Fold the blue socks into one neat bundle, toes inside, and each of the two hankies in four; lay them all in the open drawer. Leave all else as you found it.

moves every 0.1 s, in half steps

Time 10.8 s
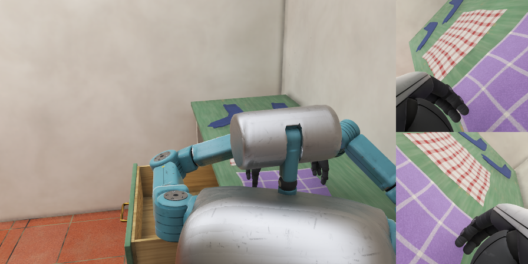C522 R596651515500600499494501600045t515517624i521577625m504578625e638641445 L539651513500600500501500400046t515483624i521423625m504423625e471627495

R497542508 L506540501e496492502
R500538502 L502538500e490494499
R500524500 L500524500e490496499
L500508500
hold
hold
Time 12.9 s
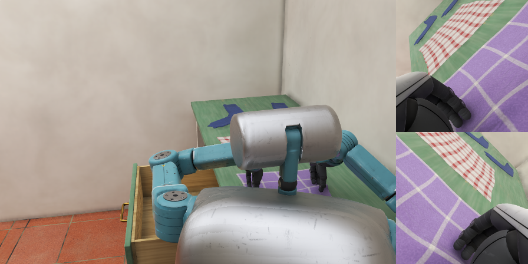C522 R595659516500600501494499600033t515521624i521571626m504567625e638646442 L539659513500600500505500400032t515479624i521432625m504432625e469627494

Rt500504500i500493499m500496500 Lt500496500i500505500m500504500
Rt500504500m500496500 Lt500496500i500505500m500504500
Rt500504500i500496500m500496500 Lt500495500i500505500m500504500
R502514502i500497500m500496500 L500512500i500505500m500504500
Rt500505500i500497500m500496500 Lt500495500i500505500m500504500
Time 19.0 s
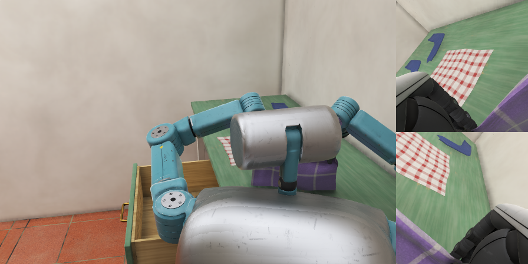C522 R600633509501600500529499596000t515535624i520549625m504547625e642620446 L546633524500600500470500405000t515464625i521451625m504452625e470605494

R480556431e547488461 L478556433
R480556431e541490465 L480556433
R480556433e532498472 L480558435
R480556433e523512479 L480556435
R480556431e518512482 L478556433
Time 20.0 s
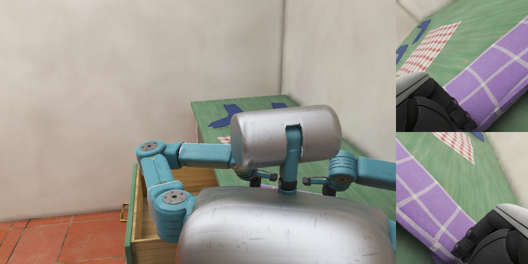C522 R591658478500600500530500596000t515536624i521551625m504550625e653622435 L537658494500600500470500405000t515464625i521451625m504449625e460617493

R499504494t500482500i500525501m500526501 L497504492t500519500i500473501m500476501
R498502496t500482501i500520500m500519500 Lt500520500i500475500m500482500
R498500496t500488500i500514499m500516500e502492500 L498500496i500484498m500484499
R497500496e502486500 L498500496i500494499
R499498494m500505500e502484498 L499500494
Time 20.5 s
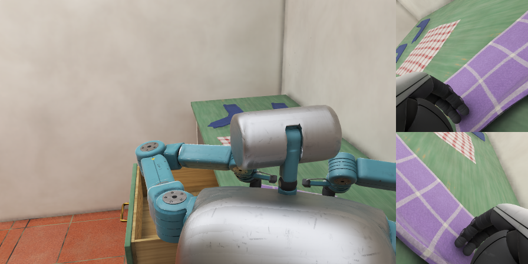C522 R590659477500600500529500596044t515517624i521577625m504576625e653621435 L536658493500600499470499405045t515484624i521423625m504424625e460618493

R499498494e504484497 L499498494
R498496496 L498496496
R498490498 L500488498
R498472496500498500500 L498474496500502500500
R500458496500494500500 L498460496500506500500t500499500
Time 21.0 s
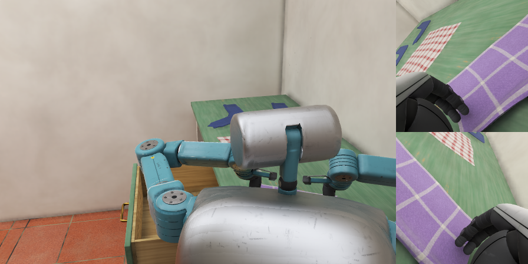C522 R590654476500600500528500596046t515516624i521577625m504577625e654617435 L536654492500600499469499405046t515484624i521423626m504423625e460616493

R502456500500484500500 L498456502502516500500
R505464505500474500500 L499462508502526500500e473478489
R507470507500466500500 L499468510500532500500
R509472507500464500500 L497472512500536500500
R509476509500462502500 L497476512500538500500
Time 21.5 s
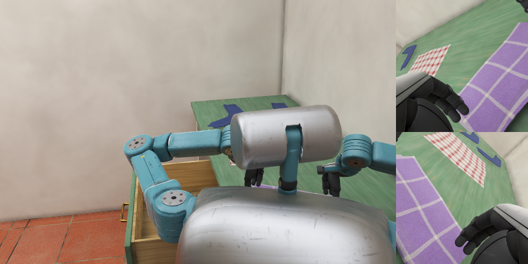C522 R592645477500600500502500600046t515516624i521577625m504577625e658614429 L535645494499600500445500416046t515483624i521423626m504423625e453612490

R507478509500462502500 L497478512500538500500
R509480509500462500500 L499480512500538500500
R509480509500464500500 L498480514500536500500
R509480509500464500500 L498480514500536500500
R507480507500466500500 L499482512500534500500
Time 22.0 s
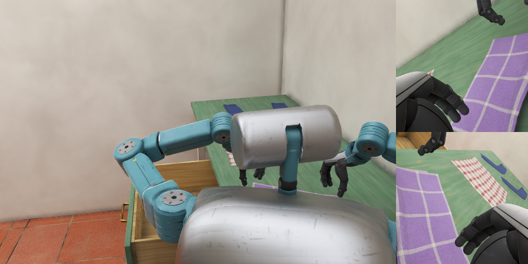C522 R594640479500600500468500595046t515516624i521577625m504577625e662615423 L535640497500600500420500440046t515483624i521423626m504423625e447613487

R505486507500472500500 L499486510500528498500
R505490505500478500500 L499490506500522498500
L500494504500512500500
R502498500
R500500500500500500500 L500500500
hold
R498500500
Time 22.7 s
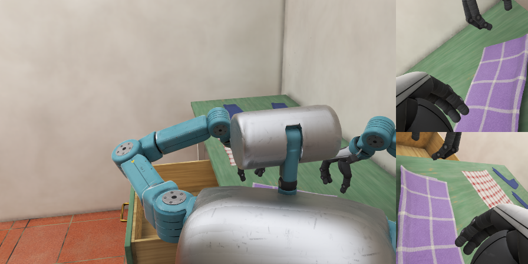C522 R595638480500600500456500590046t515516624i521577625m504577625e663616422 L535638498500600500413500450046t515483624i521423626m504423625e445614486

R492502501500494500500 L510502503500508500500
R484504502500488500500 L521504509500516500500
R475508503500482500500 L534508516500524500500
R468508502500476500500 L542510521500530500500e538506519
R464508502500472500500 L548510522500536500500e544504519
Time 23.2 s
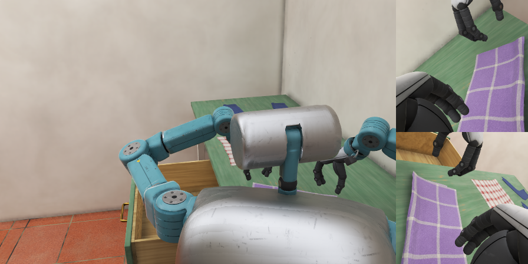C522 R590639481500600500445500584046t515516624i521577625m504577625e661617425 L541639501500600500406500465046t515483624i521423626m504423625e451616489

R463510504500472500500 L550508522500536500500
R461510503500472500500 L550510520500536500500
R461512505500472500500 L550512520500536500500
R461514505500470500500 L550514518502538500500
R459516507500470500500 L551516514502538500500
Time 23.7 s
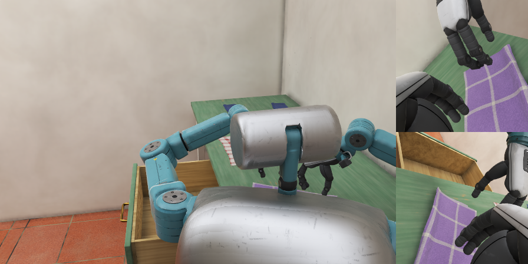C522 R580642482501600500425501566046t515516624i521577625m504577625e656620432 L555642507500600500400500499046t515483624i521423626m504423625e466618494

R455520509500470502500 L553520508500536500500
R452526512500468502500 L552526502500536500500
R454532515500470500500 L551532494502534500500
R456538515500472500500 L546538487502530500500
R464540514500478500500 L536540486500522500500
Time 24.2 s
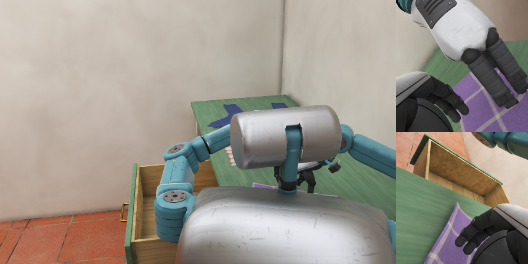C522 R567650485500600499410501543046t515516624i521577625m504577625e647625441 L568649507499600500405499531046t515483624i521423626m504423625e483622496

R475540509500486500500 L525540491500514498500
R487538505500492500500 L513540495
R496536502 L502536498500502500500
R500524500 L500522500
L500508502
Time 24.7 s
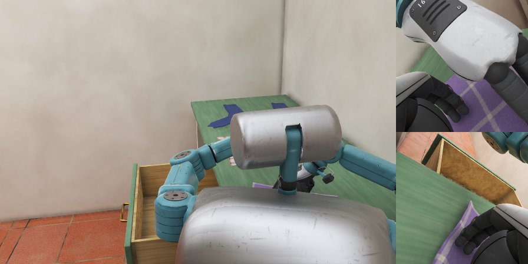C522 R564659486500600499407501536046t515516624i521577625m504577625e644631443 L572659505499600500407499537046t515483624i521423626m504423625e486628495

hold
hold
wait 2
L500498500
hold
L500498500
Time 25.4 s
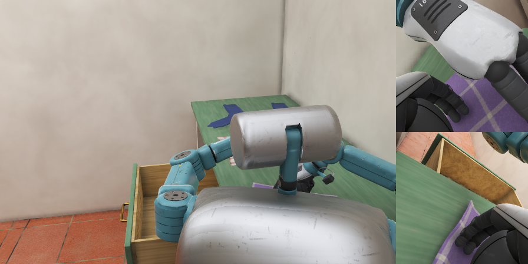C522 R564659486500600499407501536046t515516624i521577625m504577625e645631442 L572659505500600500407500537046t515483624i521423626m504423625e486628495

Le498492502
hold
hold
R500502500 L500502500
R500506500 L500506500
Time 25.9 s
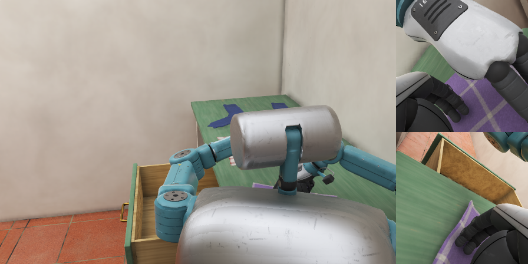C522 R564659486500600499407501536046t515516624i521577625m504577625e645631443 L572659505500600500407500537046t515483624i521423626m504423625e485627495

R500510500 L500510500
R500514500500500500500 L500510500
L500512500
R502512500
Rt500506500i500495500m500496500 Lt500495500i500505500m500504501
hold
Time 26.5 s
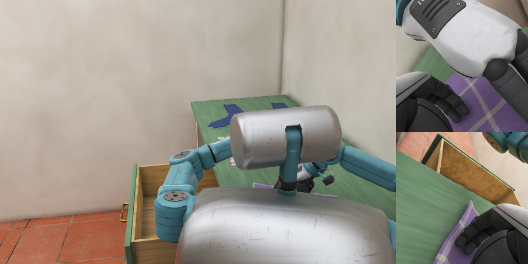C522 R564659486500600500407500536043t515517624i521576625m504575625e645631442 L572659505500600500407500537043t515483624i521424625m504425625e485627495

Rm500495500 Lm500504500
Rt500505500i500495500m500496500 Lt501495500i500505500m500505500
R502510500i500495500m500496500 Li500505500m500505500
Rt500504500m500496500 Lt501496500i500505500m500505500
Rt500505500i500495500m500496500 Lt500495500i500506500m500505500
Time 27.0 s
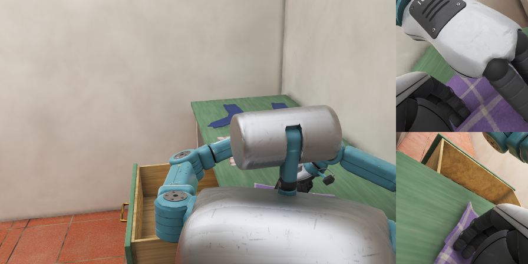C522 R564659486500600500407500536034t515521624i521570625m504569625e645631442 L572659505500600500407500537033t515478624i521430626m504432625e485627495

Ri500495500m500496500 Li500506500m500505500
R500512502t501505500i500495500m500496500 Lt500495500i500506500m500505500
Rt501505500i500495500m500496500 Lt500495500i500506500m500505500
Rt501505500i500495500m500496500 Lt501495500i500506500m500505500
R502512500t500506500i500495500m500496500 Lt501494500i500506500m500505500
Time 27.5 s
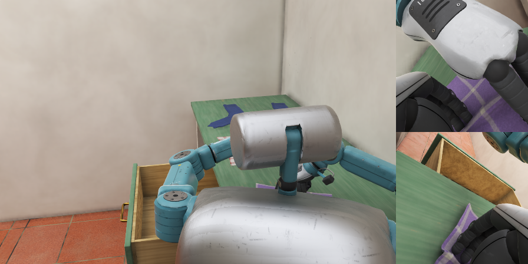C522 R564659486500600500407500536023t515525625i521563625m504563625e645631442 L572659505500600500407500537019t515472625i521438626m504439625e485627495

Rt500506500i500495500m500496500 Lt500494500i500506500m500505500
R502510500t500506500i500495500m500495500 Lt500494500i500507500m500505500
Rt501506500i500494500m500495500 Lt500494500i500507500m500505500
Rt501507500i500494500m500495500 Lt500494500i500502499m500505500
R500512502t501507499i500494499m500495500 Lt500494500m500505500
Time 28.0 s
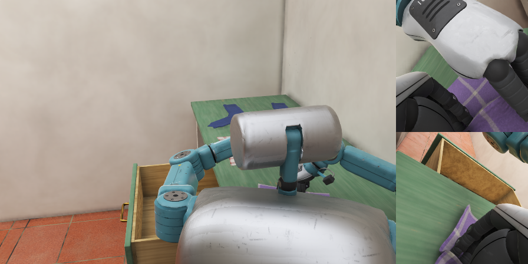C522 R564659486500600500407500536009t515532625i521556626m504556625e645631442 L572659505500600500407500537005t515465625i521444626m504446626e485627495

Rt500507499i500494499m500495500 Lt500493499m500505500
Rt500502499i500494499m500495500 Lt500493500m500506500
Rm500495500 Lt500496499i500501500m500501499
Ri500494499m500494500 Lt501491497i500505499m500503498
Rm500499500 Lt501488496i500508498m500505498
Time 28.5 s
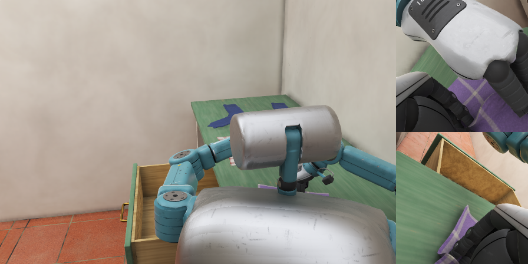C522 R564659486500600500407500536004t515531625i522551626m504550626e644631443 L572659505500600500407500537001t515462625i521444626m504448626e485627495

Rt501507499i499497499m500499499
R504512500t501512498i499495498m501498499
Rm501497499 Li499506498m501504498
Rt501512497i500495498m500496499
Rt501512497
Rt501513497i499495498m500495498
hold
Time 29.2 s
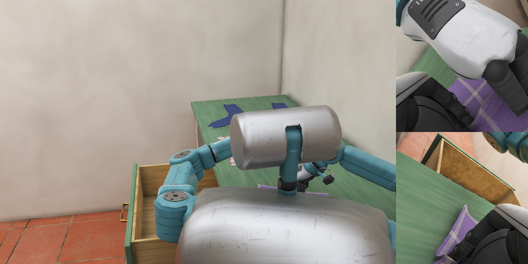C522 R564659486500600500407500536001t514532625i521548625m504549625e645631442 L572659505500600500407500537001t515462625i521445626m504449626e485627495

R502502500i499495498 L498502502
R502486500 L498486502
R500460500 L500460502
R498434500 L500434500
R500422500t502513496i499495498 L500422498
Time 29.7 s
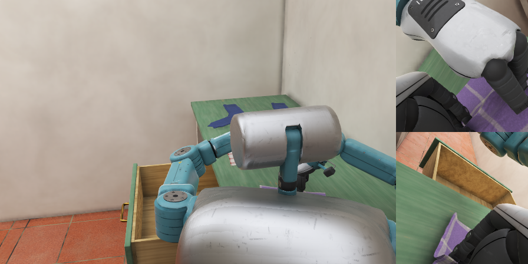C522 R564651486500600500407500536001t514532625i521548625m504549626e644627444 L571651505500600500407500537000t515462625i521445625m504448626e486623496

R500420500 L500420500
R500420500 L500420500e512450497
R500420500i500495498 L500420500e515448496
R500420500 L500420500e517450494
R500422500 L502422500
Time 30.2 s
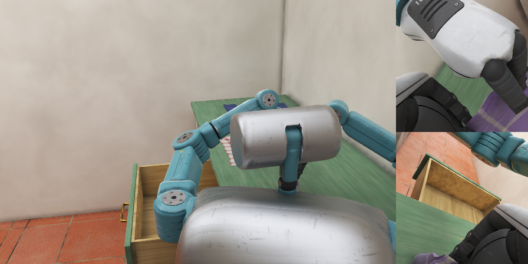C522 R564629486500600500407500536001t514532625i521547625m504549625e641614446 L571630505500600500407500537000t515462625i521445625m504448626e490610495

R500430500 L500430500
R500442502 L500444498
R500464502e494472499 L500464500
R500484500 L500484502
hold
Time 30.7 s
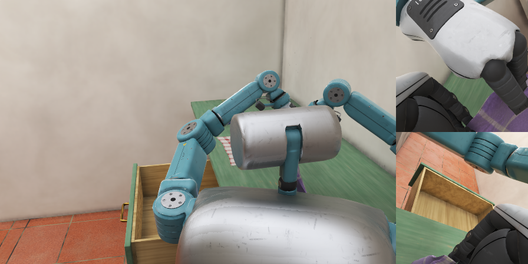C522 R564617486500600500407500536001t514532625i521547625m504549625e638606447 L571617505500600500407500537000t515462625i521445625m504448626e494603493

hold
hold
hold
hold
L500502500
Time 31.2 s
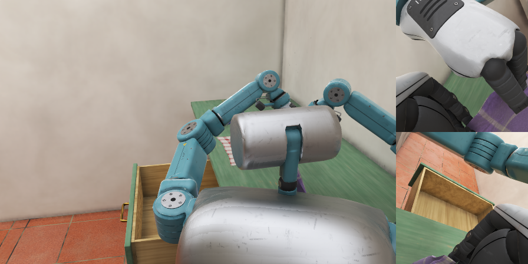C522 R564617486500600500407500536001t514532625i521547625m504549625e638606447 L571617505500600500407500537000t515462625i521445625m504448626e494603493

hold
hold
hold
hold
hold
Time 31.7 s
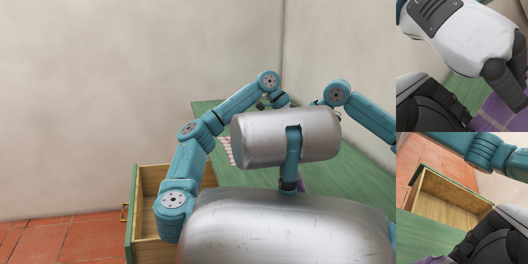C522 R564617486500600499407500536001t514532625i521547625m504549625e638606447 L571617505500600500407500537000t515462625i521445625m504448626e494603493

hold
hold
hold
hold
B500501499
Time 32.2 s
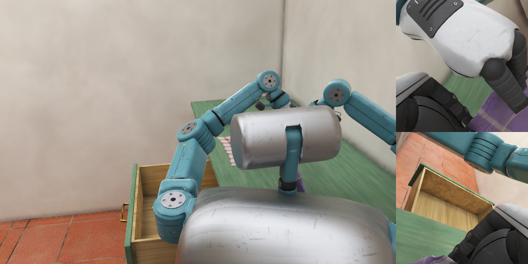C522 R564617486500600499407500536001t514532625i521547625m504549625e638606447 L571617505500600500407500537000t515462625i521445625m504448626e494603493

B498506496
B495513491
L498500500 B493521485
R498500500 B491528481
B489534477
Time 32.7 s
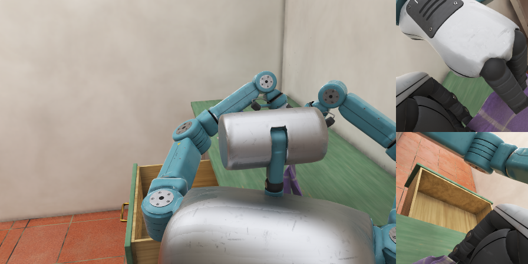C522 R559617484500600499409500541001t514532625i521547625m504549625e632606442 L568617503500600500409500541000t515462625i521445625m504448626e490603494

B487539472
B485545468
B484550465
B483555462
B482559459
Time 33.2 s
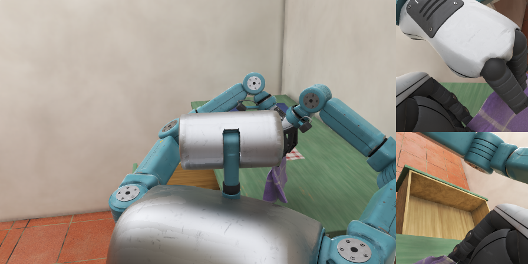C522 R546617480500600500415500553001t514532625i521547625m504549625e614606429 L557617497500600500415500553000t515462625i521445625m504448626e479603499

B481562457
B480564455
B480566454
B480567453
B480567453
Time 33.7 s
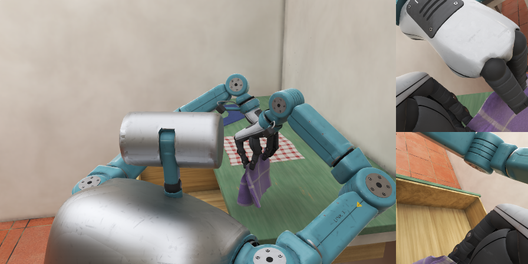C522 R529617477500600500424500566001t514532625i521547625m504549625e586606415 L543617492500600500425500566000t515462625i521445625m504448626e466603507

B480566454
B480565455
B480563456
B481561457
B482557460
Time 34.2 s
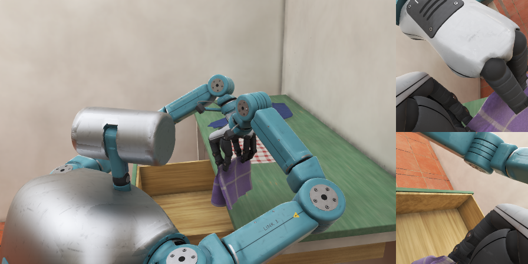C522 R509617476500600500438500579001t514532625i521547625m504549625e556606406 L525617489500600500439500579000t515462625i521445625m504448626e454603517

B484553463
B485548466
B486543470
B488537474
B490531478
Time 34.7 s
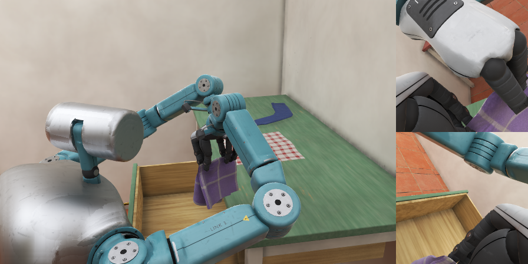C522 R497617479500600500448500585001t514532625i521547625m504549625e534606403 L514617489500600500449500586000t515462625i521445625m504448626e446603526

B492525482
B494518487
B496511493
B498504497
hold
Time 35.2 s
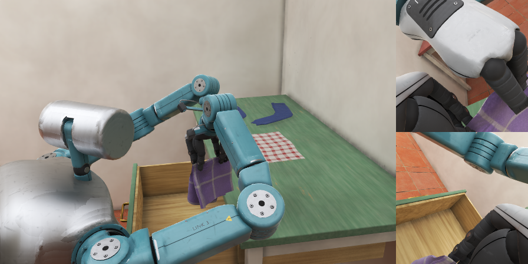C522 R494617479500600499451500587001t514532625i521547625m504549625e526606402 L511617489500600500452500587000t515462625i521445625m504448626e444603529

hold
hold
hold
hold
hold
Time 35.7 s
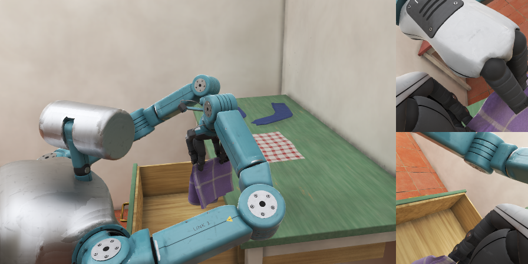C522 R494617479500600499451500587001t514532625i521547625m504549625e526606402 L512617489500600500452500587000t515462625i521445625m504448626e444603529

hold
hold
hold
hold
R498504500 L498504500
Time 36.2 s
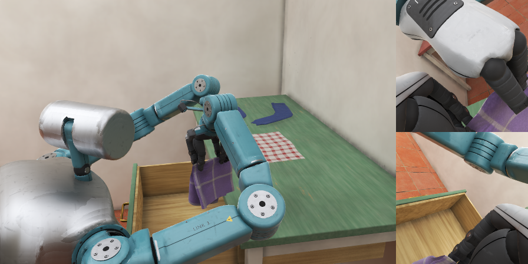C522 R494617479500600499451500587001t514532625i521547625m504549625e526606402 L512617489500600500452500587000t515462625i521445625m504448626e444603529

R490520503500508500500 L490520497500508500500
R477540505500516500500 L480540496500516500500
R465566508500524500500 L471564492500524500500
R454584511500530500500 L463582491500530500500
R452596510500532500500 L459594489500532500500
